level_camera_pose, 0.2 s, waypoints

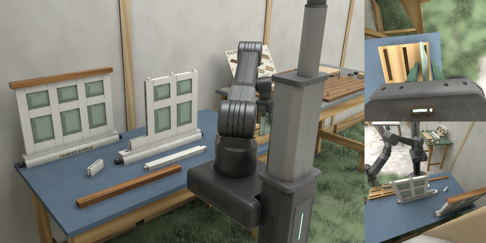R 457 708 1793, 20 97 16, 62 0 -78, 32. Base. Camera 821, 0 37 93, 100 0 0
R614677698520597516562500422032 B500500500

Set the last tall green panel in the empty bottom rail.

R614678698520597516562500422000
